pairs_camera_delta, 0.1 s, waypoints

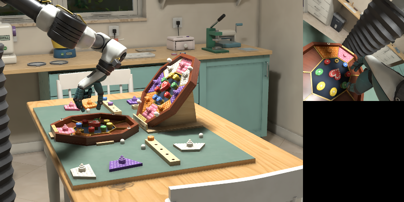R -224 23 1854, 2 97 24, -96 9 -27, 42, tips 15 18 124, 23 76 126, 7 75 125, -10 40 66, -22 39 60. Base. Camera 1331, -2 -97 -24

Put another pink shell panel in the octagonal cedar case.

position x=-2 y=-1 z=+6 grip=-1 thumb thumb_x=+0 thumb_y=+2 thumb_z=+0 index index_x=+1 index_y=-2 index_z=+0 middle middle_x=+0 middle_y=-2 middle_z=+0 ring ring_x=+0 ring_y=+0 ring_z=+0 little little_x=+1 little_y=+0 little_z=-1 | base forward=+1 left=+0 turn_left=+0.0
